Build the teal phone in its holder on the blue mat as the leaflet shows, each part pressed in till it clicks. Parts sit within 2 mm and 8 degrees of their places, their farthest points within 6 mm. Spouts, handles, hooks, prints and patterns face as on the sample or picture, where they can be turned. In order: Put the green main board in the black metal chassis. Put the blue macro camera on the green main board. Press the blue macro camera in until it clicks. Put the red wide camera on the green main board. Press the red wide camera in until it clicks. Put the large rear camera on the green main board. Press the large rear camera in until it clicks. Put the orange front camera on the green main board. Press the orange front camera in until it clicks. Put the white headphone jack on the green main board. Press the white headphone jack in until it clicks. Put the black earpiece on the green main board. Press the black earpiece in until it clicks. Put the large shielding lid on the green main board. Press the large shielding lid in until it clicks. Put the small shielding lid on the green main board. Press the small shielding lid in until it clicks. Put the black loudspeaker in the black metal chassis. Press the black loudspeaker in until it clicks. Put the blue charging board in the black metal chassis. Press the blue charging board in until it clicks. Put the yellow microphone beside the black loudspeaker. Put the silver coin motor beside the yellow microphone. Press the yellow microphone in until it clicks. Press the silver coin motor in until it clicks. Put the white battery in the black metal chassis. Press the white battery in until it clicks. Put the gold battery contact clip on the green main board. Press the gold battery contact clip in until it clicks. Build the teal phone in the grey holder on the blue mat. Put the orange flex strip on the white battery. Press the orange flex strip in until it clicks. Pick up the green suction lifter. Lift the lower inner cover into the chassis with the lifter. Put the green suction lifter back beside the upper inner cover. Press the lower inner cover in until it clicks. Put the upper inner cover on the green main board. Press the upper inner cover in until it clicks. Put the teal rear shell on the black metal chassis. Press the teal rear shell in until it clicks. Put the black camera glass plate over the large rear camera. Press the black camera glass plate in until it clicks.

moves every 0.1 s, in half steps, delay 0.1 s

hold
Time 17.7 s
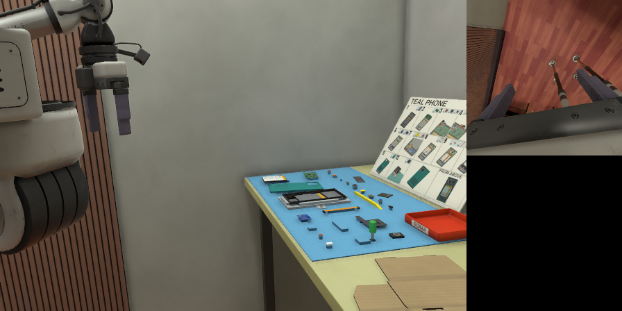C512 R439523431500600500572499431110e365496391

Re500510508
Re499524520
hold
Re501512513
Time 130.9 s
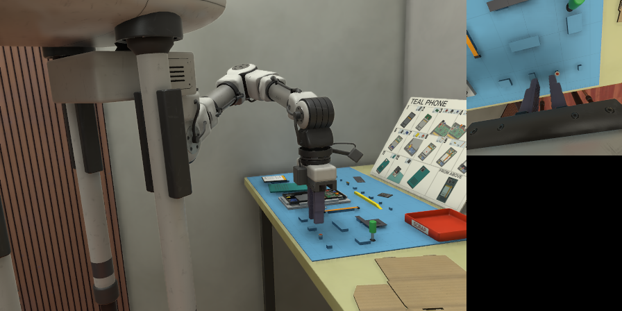C512 R543580440500600500517500401018e512505523

hold
hold
hold
R500512500
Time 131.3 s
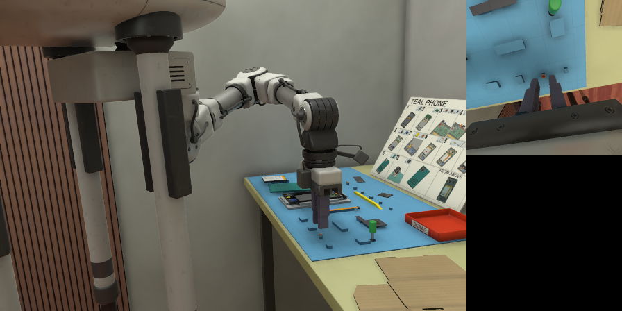C512 R544580436500600500517500401018e517506520

R500522500
R500526500
R502520500
R500514500
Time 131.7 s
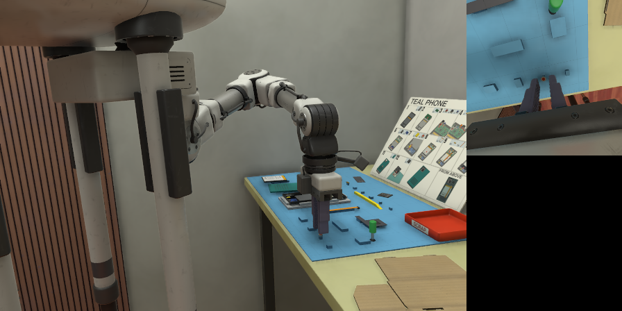C512 R544583436500600500517500401018e518508520

R500510500
hold
hold
hold
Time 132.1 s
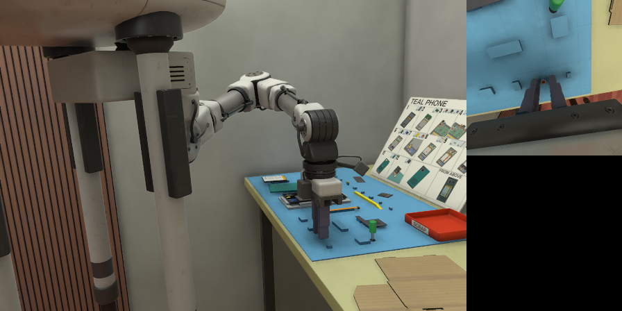C512 R544586436500600500517500401018e518509520

R500500502500500500489
hold
R500500500
hold
hold
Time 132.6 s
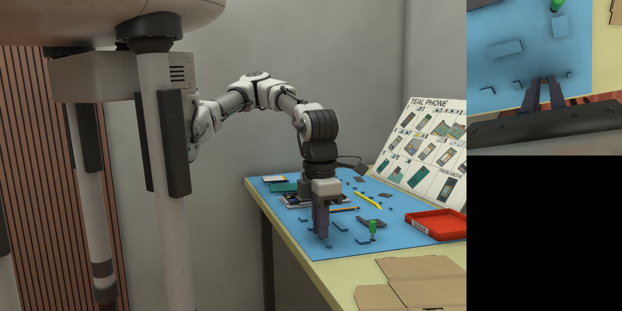C512 R544586436500600500517500401008e518509520

hold
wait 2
R500484500
R501470504
R498470522
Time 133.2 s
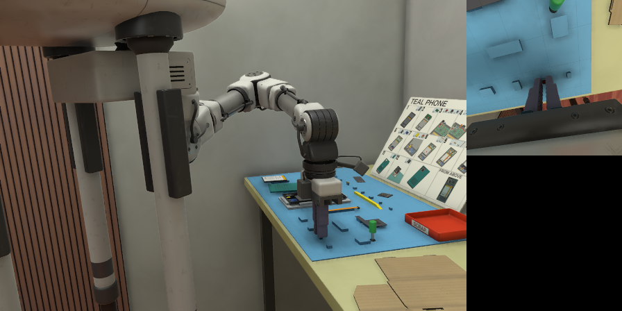C512 R544585436500600500517500401008e518509520

R496480548
R492486581e412496548
R490488607e382502557
R488490621e369506554
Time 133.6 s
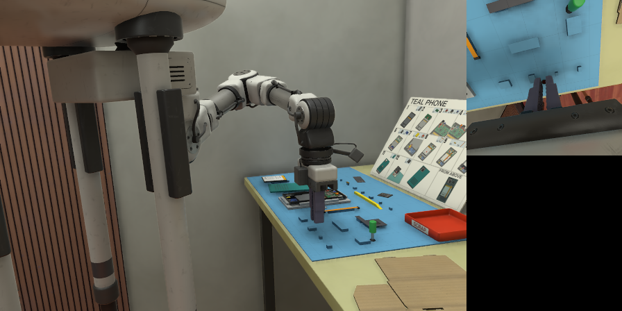C512 R543580445500600500517500401008e507508527

R490494623
R490500621
R490504621
R488508621e394516510
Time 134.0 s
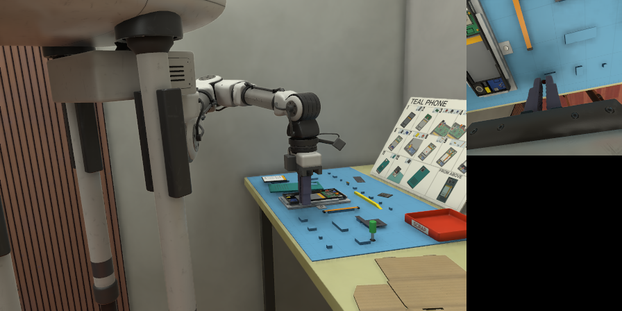C512 R541578469500600499517499401008e481510536

R489510619502500500500e406512503
R492512597
R493510568
R498506534
